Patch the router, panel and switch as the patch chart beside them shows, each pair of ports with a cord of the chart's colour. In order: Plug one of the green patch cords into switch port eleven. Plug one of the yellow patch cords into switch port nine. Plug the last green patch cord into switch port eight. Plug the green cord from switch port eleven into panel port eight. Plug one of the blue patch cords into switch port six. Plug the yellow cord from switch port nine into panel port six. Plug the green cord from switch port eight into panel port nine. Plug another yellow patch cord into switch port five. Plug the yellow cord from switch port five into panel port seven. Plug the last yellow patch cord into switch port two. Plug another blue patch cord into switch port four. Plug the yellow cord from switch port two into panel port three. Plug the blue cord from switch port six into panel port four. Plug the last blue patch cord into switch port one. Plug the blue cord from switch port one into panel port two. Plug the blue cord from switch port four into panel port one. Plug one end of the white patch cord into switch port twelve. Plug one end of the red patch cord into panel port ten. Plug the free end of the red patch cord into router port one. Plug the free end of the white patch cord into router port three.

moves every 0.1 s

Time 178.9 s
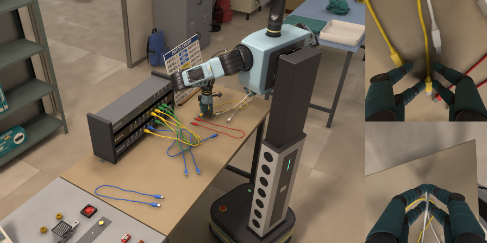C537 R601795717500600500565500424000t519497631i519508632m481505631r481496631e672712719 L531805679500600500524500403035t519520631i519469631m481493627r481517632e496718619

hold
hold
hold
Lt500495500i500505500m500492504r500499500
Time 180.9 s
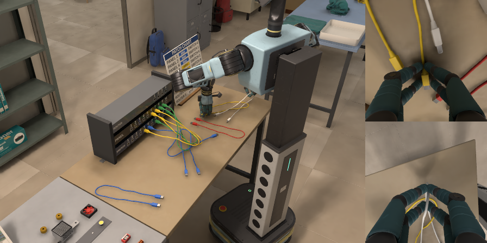C537 R601795716500600500565500424000t519497631i519508632m481505631r481496631e672712719 L531805679500600500524500403001t519504633i519487633m481486631r481516631e496718619

Lt500474482i500539474m500535478r500465479
Lt500467475i500547461m500542467r500458468
hold
hold
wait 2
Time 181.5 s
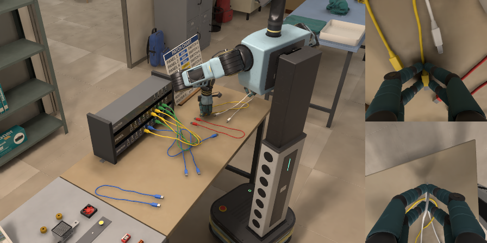C537 R601795717500600500565500424000t519497631i519508632m481505631r481496631e672712719 L531805679500600500524500403000t518503632i519488632m481489630r481512630e496718619

hold
hold
hold
Lt500468475
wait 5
Lt500471478i500543466m500538472r500463473
Lt500487490i500527484m500523487r500478488
Lt500508498i500503497m500502499r500498499
Lt500515499i500493499m500493501r500506501
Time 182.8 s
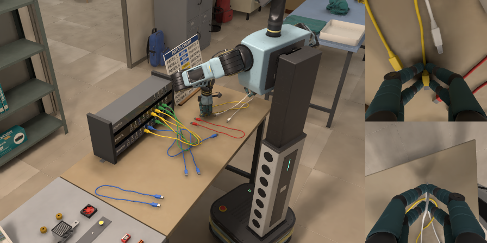C537 R601795717500600500565500424000t519497631i519508632m481505631r481496631e672712719 L531805679500600500524500403001t519507630i519490630m481488630r481513630e496718619

Lt500515500i500491500m500492501r500507501
Lt500512501i500490501m500492501r500507502
Lt500504501i500496501m500496501r500504501
Lt500499500i500499500m500499500r500501500
Lt500498500m500501500r500499500
Li500501500
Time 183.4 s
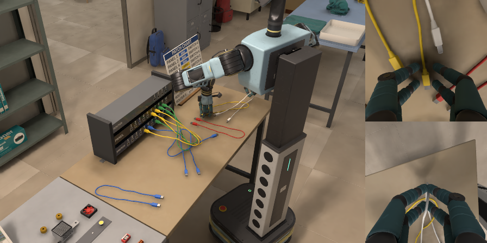C537 R601795717500600500565500424000t519497631i519508632m481505631r481496631e672712719 L531805679500600500524500403021t519519631i519481631m481481631r481519631e496718619

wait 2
L502500500500498500500
L505500502500495500500
L508499503500491500500
L509500504500489500500
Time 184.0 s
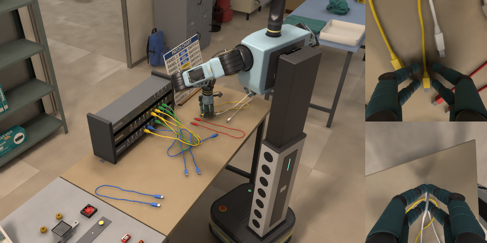C537 R601795717500600500565500424000t519497631i519508632m481505631r481496631e672712719 L532805680500600500530500405020t519518631i519482631m481481631r481519631e497719619

L508500504500491500500
L505500502
hold
L501500499500499500500
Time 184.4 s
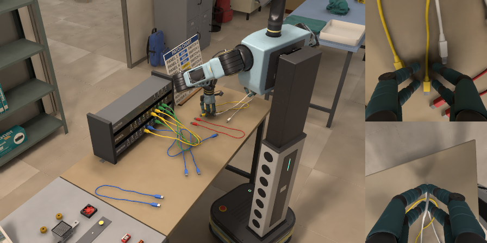C537 R601795717500600500565500424000t519497631i519508632m481505631r481496631e672712719 L534805681500600500536500407020t519518631i519482631m481481631r481519631e498720621

hold
Li500499500
hold
Lt500495500i500505500m500505500r500495500
L500500498501499500500
Lm500505500r500494500
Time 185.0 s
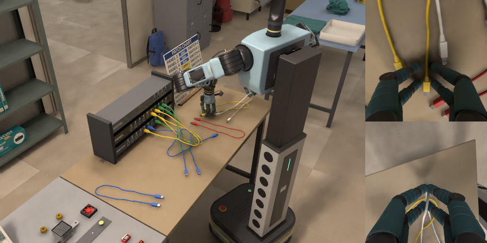C537 R601795717500600500565500424000t519497631i519508632m481505631r481496631e672712719 L534805681500600500537500407015t519515631i519484631m481484631r481516631e498720620

Lt500495500i500505500m500505500r500494500
Lt500495500i500505500m500505500r500494500
Lt500495500i500505500m500501500r500499500
Lt500495500i500505500
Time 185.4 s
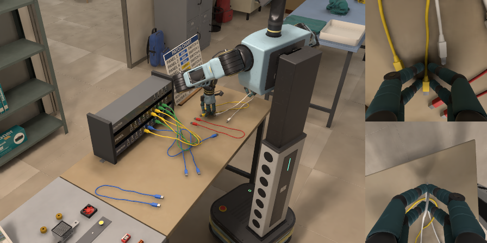C537 R601795716500600500565500424000t519497631i519508632m481505631r481496631e672712719 L534805681500600500538500407004t519510631i519490631m481486632r481514632e498720620

Lt500495500i500505500m500500499
L500501499500500500500t500495500i500505500
Lt500494499i500506499
Lt500493499i500507499
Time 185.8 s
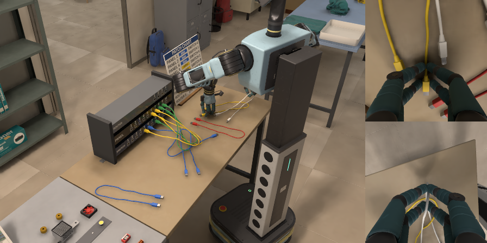C537 R601795717500600500565500424000t519497631i519508632m481505631r481496631e672712719 L534805681500600500538500407000t519507632i519491632m481485631r481514632e498720620

Lt500493496i500510495m500509496r500490496
Lt500481489i500529483m500527486r500472485
Lt500470479i500542466m500541471r500458470
Lt500467476i500545460m500544466r500456464
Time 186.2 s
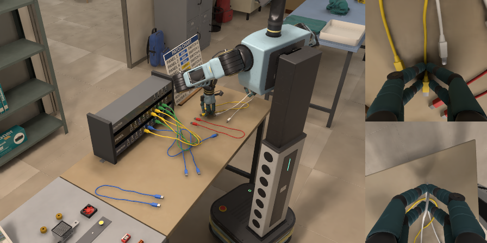C537 R601795717500600500565500424000t519497631i519508632m481505631r481496631e672712719 L534805681500600500538500407000t518506632i519492632m481488630r481512631e498720620

hold
Lm500542466
L497494496r500457465
L491482492
L482469485
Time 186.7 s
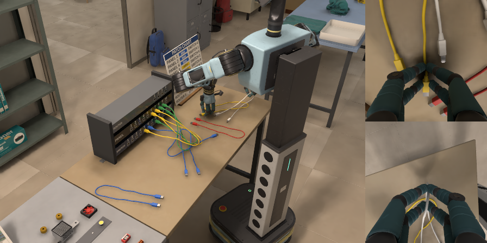C537 R601795717500600500565500424000t519497631i519508632m481505631r481496631e672712719 L533803680500600500538500407000t518506631i519492632m481489630r481512631e497719619

L475461475500501500500e473476473
L469459466500502500500e470471464
L467461459499503500500
L465465455499503500500
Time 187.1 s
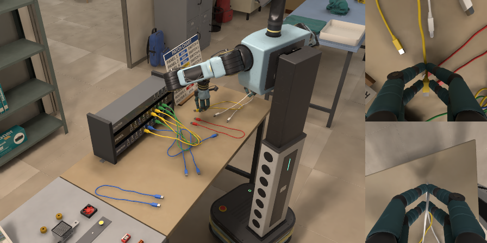C537 R601795717500600500565500424000t519497631i519508632m481505631r481496631e672712719 L525792672500600501536501407000t518506631i519492632m481489630r481512631e487710607

L465469453499503500500
L463474451499503500500
L463480449499503500500
L462485447499503500500
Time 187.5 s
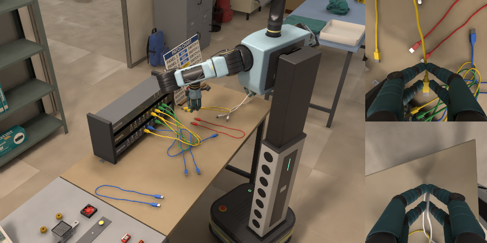C537 R601795716500600500565500424000t519497631i519508632m481505631r481496631e672712719 L511781654500600501532501405000t518506631i519492632m481489630r481512631e482701587

L462488447499503500500
L462489446499503500500
L462490447
L466491451
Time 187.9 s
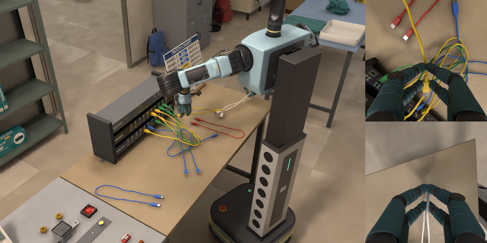C537 R601795716500600500565500424000t519497631i519508632m481505631r481496631e672712719 L497777636500600501529501404000t518506631i519492632m481489630r481512631e485691566

L471493458500501500500
L480494470
L489497484
hold
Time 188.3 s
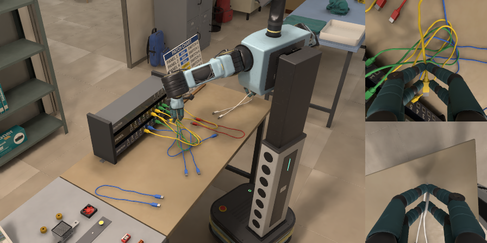C537 R601795716500600500565500424000t519497631i519508632m481505631r481496631e672712719 L489775624500600501528501404000t518506631i519492632m481489630r481512631e490685555

hold
L501499500
hold
hold
hold
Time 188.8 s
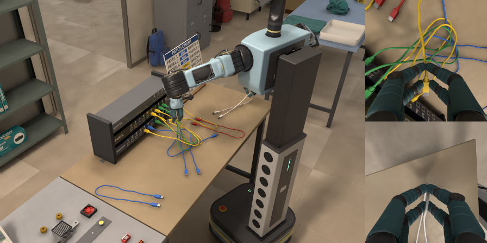C537 R601795716500600500565500424000t519497631i519508632m481505631r481496631e672712719 L489775624500600500528500404000t518506631i519492632m481489630r481512631e490685555

L502499500
hold
hold
hold
R503500498504501503500 L493498490500504500500
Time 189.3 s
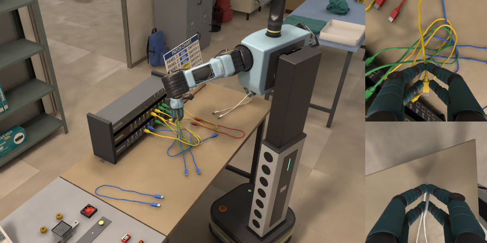C537 R601795716500600500565500424000t519497631i519508632m481505631r481496631e672712719 L489774624500600500528500404000t518506631i519492632m481489630r481512631e490685555

R504500496509501507500 L484497479500510500500
R506501493514500511500 L472495465500522500500
R507501491517500514500 L463495454500535500500
R508502490519500516500 L458498448500544500500e520486476
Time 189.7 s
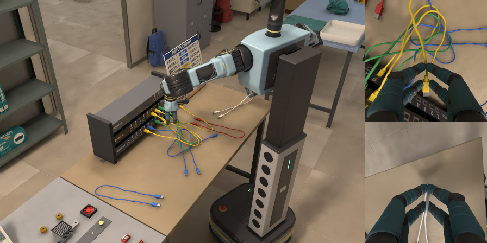C537 R602795715489598514563517425000t519497631i519508632m481505631r481496631e677709717 L481773614500600501506501400000t518506631i519492632m481489630r481512631e495680549

R508502490520500517500 L455504448500547500500
R508504490522500519500 L451516459500544501500
R508504491523499520500 L447527471499537501500
R508505490524499520500 L445536483499524501500
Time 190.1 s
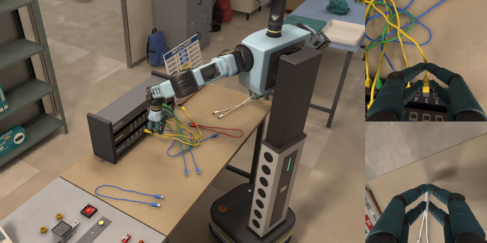C537 R604796713469587538556549433000t519497631i519508632m481505631r481496631e684709712 L464778599501600501456501410000t519506631i519492632m481489630r481512631e497679546

R508506491524499520500 L448539491499512501500
R507507491524500520500 L459536495
R506507492523500520500 L472529498
R505506493522500518500 L486517499
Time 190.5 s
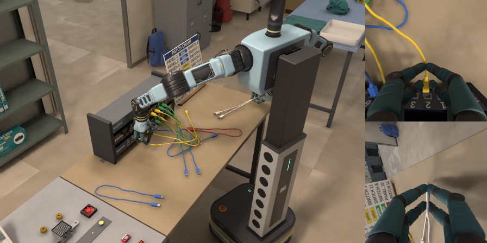C537 R606798710451565559541576450000t519497631i519508632m481505631r481496631e686714705 L448790596501600500447501415000t519506631i519492632m481489630r481512631e490686555

R505506494520500517500 L495508500
R504505495517499514500
R503504496514499512500 L501500500
R502503497509500508500
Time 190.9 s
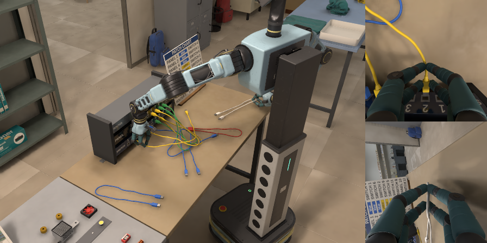C537 R607800709441541570526591469000t519497631i519508632m481505631r481496631e684722699 L447793596500600500447500415000t519506631i519492632m481489630r481512631e489687557

hold
hold
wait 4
R501500501
hold
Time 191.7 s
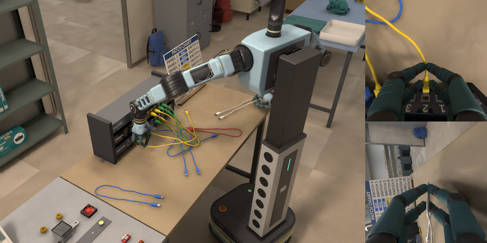C537 R607800709440536571523593472000t519497631i519508632m481505631r481496631e683724698 L447793596500600500447500415000t519506631i519492632m481489630r481512631e489687557

hold
hold
L499500501500501500500
L496500503
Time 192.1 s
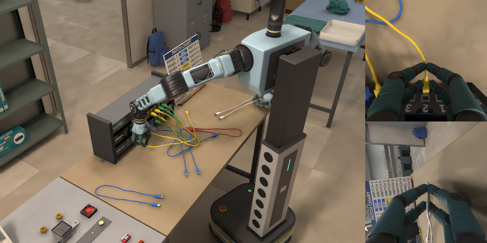C537 R607800709440536571523593472000t519497631i519508632m481505631r481496631e683724698 L447793596500600500447500415000t519506631i519492632m481489630r481512631e489687557

L494500504
L493500505
L492499506
L491498506
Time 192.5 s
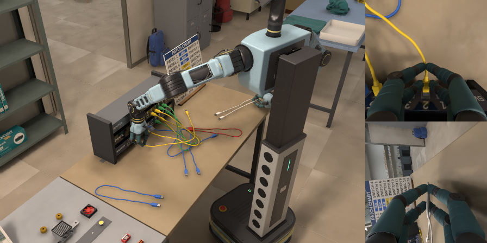C537 R607800709440536571523593472000t519497631i519508632m481505631r481496631e683724698 L444793598500600500446500416000t519506631i519492632m481489630r481512631e488689559

L490497507
L489497508
L491498507
L492499506501500501500
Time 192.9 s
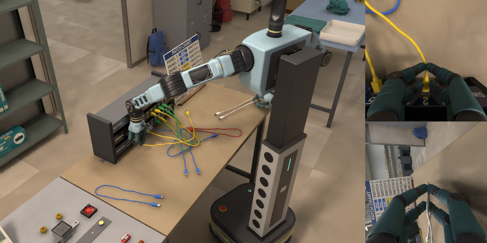C537 R608800709440536571523593472000t519497631i519508632m481505631r481496631e683724698 L442792599501600499446500416000t519506631i519492632m481489630r481512631e487690561

R499500501 L495500504
L497499502
L499499501
hold
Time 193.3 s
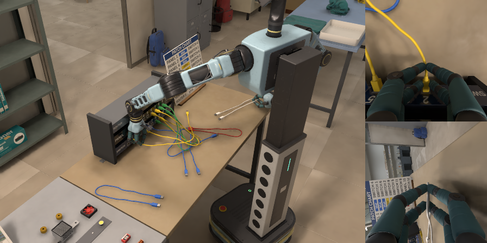C537 R608800709440536572523593472000t519497631i519508632m481505631r481496631e683724698 L442793599501600500446500416000t519506631i519492632m481489630r481512631e487690561

hold
hold
hold
L499498502e503503497
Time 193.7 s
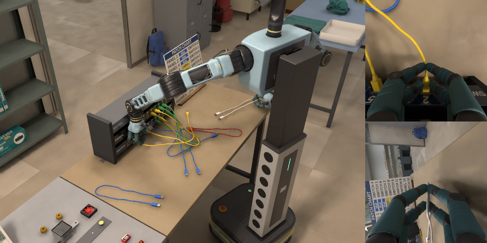C537 R608800709440536572523593472000t519497631i519508632m481505631r481496631e683724698 L442793599500600500446500416000t519506631i519492632m481489630r481512631e487690561

Le503506496
hold
Le504507496
hold
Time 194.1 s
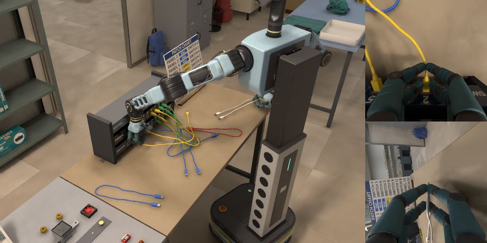C537 R608800709440536572523593472000t519497631i519508632m481505631r481496631e683724698 L442793599501600500446500416000t519506631i519492632m481489630r481512631e488692560

Le505509495
L499498502e505510495
Le506512494
Le507513494
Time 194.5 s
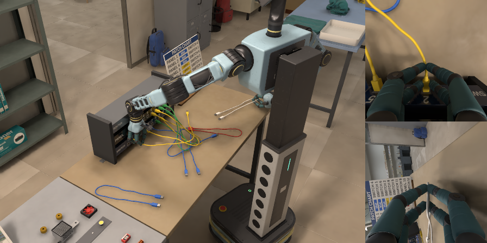C537 R607800709440536572523593472000t519497631i519508632m481505631r481496631e683724698 L442793599501600500446500416000t519506631i519492632m481489630r481512631e490695558

L499498502e508516494
L499498503501501501500e509518494
Le512524494
Le515530495
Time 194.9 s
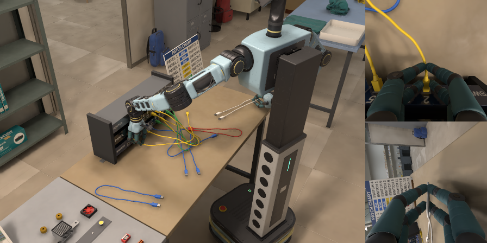C537 R607800709440536572523593472000t519497631i519508632m481505631r481496631e683724698 L442793599501600500446501416000t519506631i519492632m481489630r481512631e493701556

Le518536498
Le521540502
Rt499530478i500458464m500461465r500539465 Lt500470478i500542464m500540469r500458467e521538504
R501500501t499513490i500475482m500478483r500522483 L500499501t500485490i500526482m500525485r500473484
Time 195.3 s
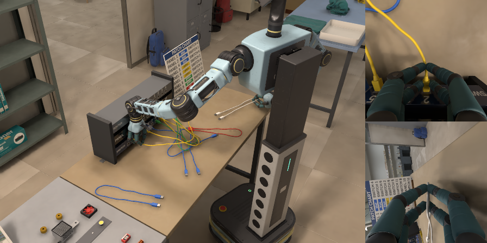C537 R608800709440536572523593472000t519497631i519508632m481505631r481496631e683724698 L442793599501600500446501416000t519506631i519492632m481489630r481512631e500714556

R501499501t500487499i500505497m500508498r500492498 L501495498t500508498i500497497m500499498r500500497
R501498501t500477500i500522500m500525500r500475500 L503484493t500520500i500481500m500485501r500515500
R501497500499500499500t500473500i500526500 L507476481t500522500i500478500m500483501r500516500
R502496499497500497500i500522501 L514476462t500517501i500479501m500483501r500516501e519485468
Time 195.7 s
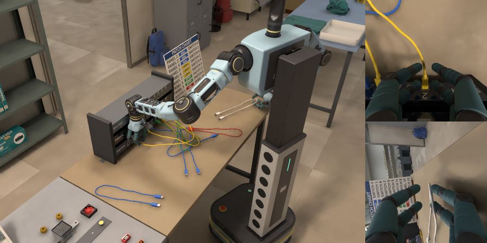C537 R607799709440537571523593472027t519478631i519521631m481521631r481479631e684723698 L442789597500600500446500416025t519522631i519481631m481479631r481521631e502714553

R503495497493500494500t500492500i500510500 L519483445500499500500t500506500i500491500m500492500r500507500e531491464
R504494496489500491500r500496500 L521493434500494500500i500498500m500498500r500502500
R504492495484500487500i500500501 L519500434499484500500t500499500
R505489495480500483500i500499500 L516503442499466500500m500502500
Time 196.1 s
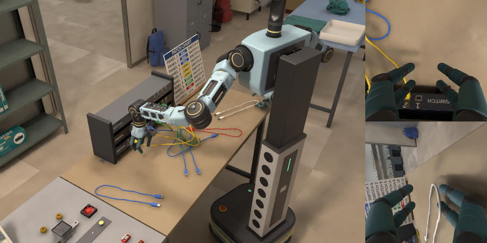C537 R609798708445550566532586461046t519469631i519531631m481530631r481471631e686718701 L449785577500600501452501412040t519528631i519472631m481472631r481528631e514712541

R505485495476500481500i500499500 L512504451499451499500r500499500
R504482495474500479500 L509504459499441499500
R504479498473500478500 L507504463499438499500
R505475502473499478500 L506504465499437500500
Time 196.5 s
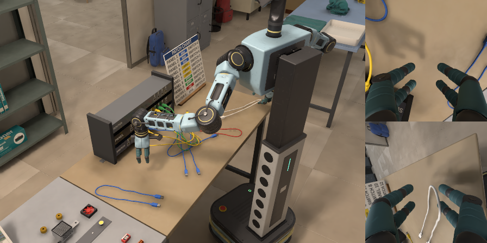C537 R611793706462579547551561439045t519470631i519530631m481530631r481470631e688706708 L452786561500600501513501401039t519528631i519472631m481473631r481527631e524717539

R507471509473499479500 L506503465499437500500
R510468517475500480500 L506503465500438500500
R513467524477500481500 L506503465500438500500
R517468531479500483500 L506503466500438500500
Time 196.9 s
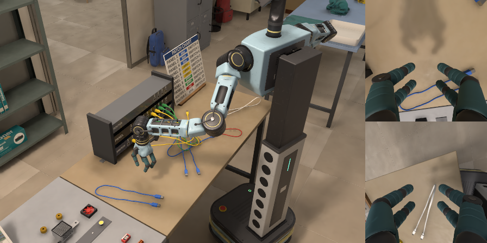C537 R614783710483596521562526426045t519470631i519530631m481530631r481470631e689693713 L454788549500600501578501437039t519528631i519472631m481473631r481527631e529722540

R519471533482500485500 L505503466499437500500
R520475532486500489500 L506503466499438500500
R517481525490501492500 L506504465499438500500
R511489515 L506504465500438500500
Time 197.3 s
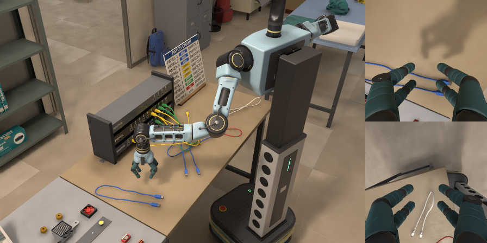C537 R621774720498600502565503424045t519470631i519530631m481530631r481470631e690685713 L456789537500600501600500507039t519528631i519472631m481473631r481527631e532726543

R505495506497501498500 L506505465500437500500e499506507
R502499502499500499500 L505506465499437500500
L505508464499438500500
L505511462499440500500
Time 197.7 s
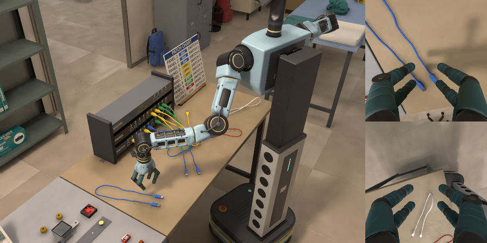C537 R622773721500600500564500423045t519470631i519530631m481530631r481470631e690684713 L458791525500600501568499574039t519528631i519472631m481473631r481527631e531728546

L506515462499448500500
L505518466499466500500
L504517473499483500500
L502511484
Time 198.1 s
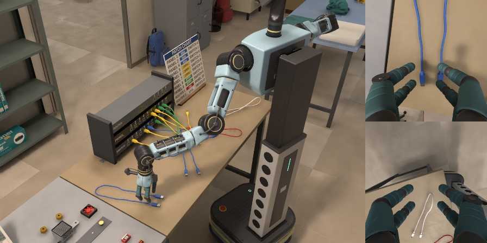C537 R622773721500600500564500423045t519470631i519530631m481530631r481470631e690684714 L460797513500600501526499597039t519528631i519472631m481473631r481527631e526728547

L501504493
hold
hold
hold
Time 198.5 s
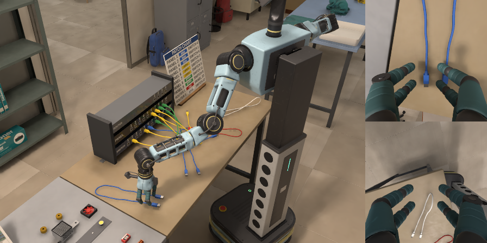C537 R622773722500600500564500423045t519470631i519530631m481530631r481470631e690684714 L460798511500600500525500597039t519528631i519472631m481473631r481527631e525727547

hold
hold
L499500500
hold
hold
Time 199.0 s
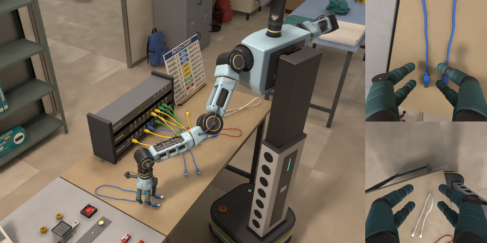C537 R622773721500600500564500423045t519470631i519530631m481530631r481470631e690684714 L460798511500600500525500597039t519528631i519472631m481473631r481527631e525727547

hold
L502507500t500497500i500503500m500503500r500497500
L503514500t500495500i500505500m500505500r500496500
L503519500r500496500
L502517499t500495500i500505500m500505500r500496500
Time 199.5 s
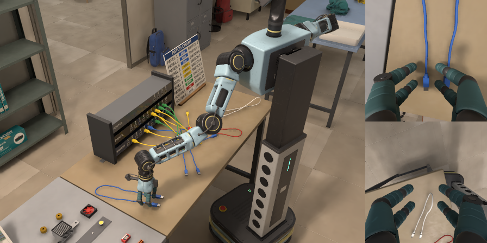C537 R622773721500600500564500423045t519470631i519530631m481530631r481470631e690684714 L461801511500600500525500597033t519524631i519475631m481476631r481525631e524727548

L501512500t500495500i500505500m500505500r500496500
L500507500m500505500r500496500
Lt500496500i500505500m500505500r500496500
Lt500496500i500505500m500505500r500496500
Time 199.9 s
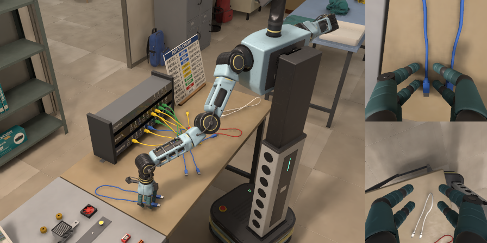C537 R622773721500600500564500423045t519470631i519530631m481530631r481470631e690684714 L461806511500600500525500597022t519519631i519481631m481482631r481520631e522727549

Lt500496500m500505500r500496500
Lt500496500i500505500m500505500r500496500
Lt500496500i500504500m500505500r500496500
Lt500496500i500504500m500505500r500496500
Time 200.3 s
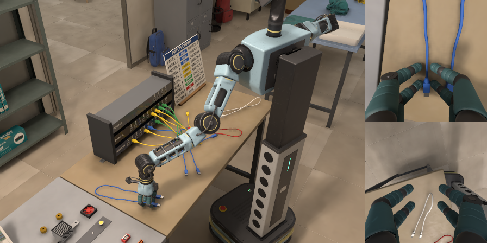C537 R622773721500600500564500423045t519470631i519530631m481530631r481470631e690684714 L461806511500600500525500597011t519514631i519486631m481487631r481516631e522727549

Lt500496500i500505500m500501500r500498500
Lt500496500m500499500r500501500
Lt500496500i500505500
Lt500495500i500505500
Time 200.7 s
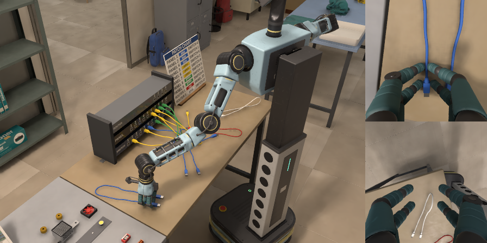C537 R622773722500600500564500423045t519470631i519530631m481530631r481470631e690684714 L461806511500600500525500597002t519509631i519491631m481487631r481516631e522727549

Lt500495500i500505500
Lt500495500i500505500
Lt500494500i500506500
R498501500 L501500500t500493499i500507499
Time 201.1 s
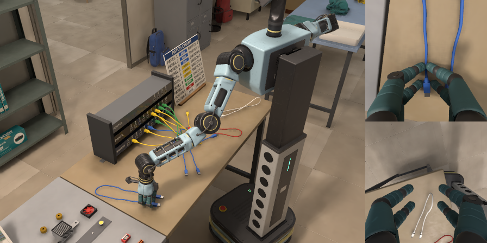C537 R622773722500600500564500423045t519470631i519530631m481530631r481470631e690684714 L461805511500600500525500597000t519507633i519492633m481486631r481516631e522727549

R486504498 Lt500491496i500513494m500511496r500490497
R470508496500502500500 Lt500478487i500531480m500530484r500471486
R450515493500510500500 Lt500468477i500544463m500542469r500458471
R438523492500519500500e454567516 L501498501t500466475i500546458m500543465r500456467
